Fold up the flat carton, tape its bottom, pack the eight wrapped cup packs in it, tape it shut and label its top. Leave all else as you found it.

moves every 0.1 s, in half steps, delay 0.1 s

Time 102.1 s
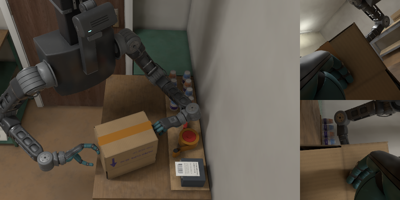C549 R444824433588544481541453578050t515513624i522579625m505577625r488581622e328798478 L520822469447581476574558534049t515487624i521420625m504424625r488419621e519807561

R501454510519500511500 L489454504519502511500m500487501
R498456516530500516500i499504500m499511501 L485458508527500520500
R493462521542500520500 L480464513538500528500m500486501e527482510
R490466527549500523500m499511501e470468467 L477468519546498533500m500485501e530478518
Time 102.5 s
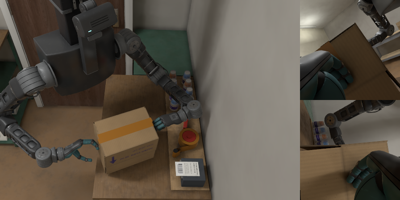C549 R443815435584553489545445570051t515513624i521580625m504578625r488581622e324795476 L518813471439578488568560543049t515487624i521420625m504424625r488419621e521806560

R492472529555500526500e471466461 L478474523551496536500m500484501
R490478527558500529500m499511501e474468460 L477482521553494538500m500484501
R488484527560500531500e477470460 L473490520555494540500
R490490527562500531500m499511501e482470459 L473494522557492541500m500485501
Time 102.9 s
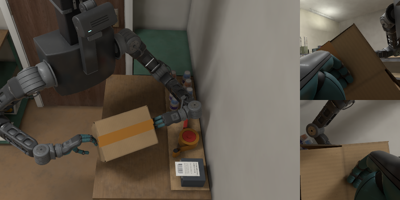C549 R440811440575565510553431550052t515513624i521581625m504579625r488581622e319789469 L515808476423564507553557563051t515487624i521420625m504421625r488419621e525802564

R492492525564500532500m500512501e486472458 L474496523559490541500
R495496523564498532500i500502501e490476456 L477498521559488539500
R495498521562498533500e494478455 L479500517559486537500m501487501
R497502518562498533500m500512500e497480453 L482502516559484537500i500499501
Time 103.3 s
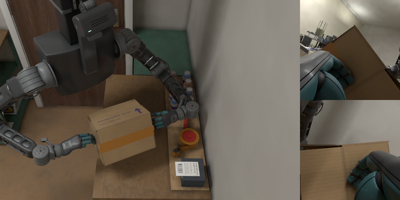C549 R436809446560567544569429515052t515513624i521581626m504580626r488581622e315783462 L511806482407530520530535589051t515487624i521421625m504419625r488419621e523802570

R500506516562498533500e503486452 L484506514560484535500e477494545
R504506513564496532500i501502500e507490453 L484506512562482535500i499498501m500487502
R507492509562496531500 L487492506562482531500i499497501m500488502
R511478506562496533500 L492478503562482529500i499496500
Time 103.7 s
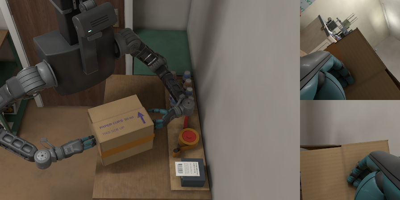C549 R435810449547552572582445487052t515513624i521581626m504580625r488581622e315780454 L509805484401499513513499599051t515487624i521422626m504418625r488419621e520800580

R516474504562496533500 L496470499562482529500i500495500m500489502
R518478501562496533500i500501499 L497476495565482528500
R518486499562496531500m500510501e518498458 L499480492567484526500i500494500m500490502
R523490497564496532500e520502460 L504486488567486526500
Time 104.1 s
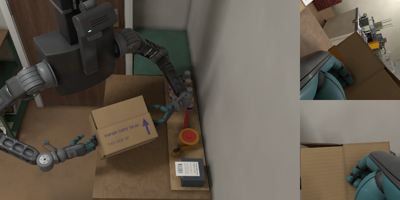C549 R437804449537526589591473469052t515513624i521581625m504580625r488581622e317778447 L511800483402480493503457590051t515487624i521422625m504418625r488419621e522792591

R525496494564496532500i500499500 L507492483565488524500i500494500m500491502
R527504492562494531500i500499500 L509500479565490524500
R528512490560494531500e531538496 L509510477566492522500m500492502
R528520490558494529500 L509518477564492521500m500493502
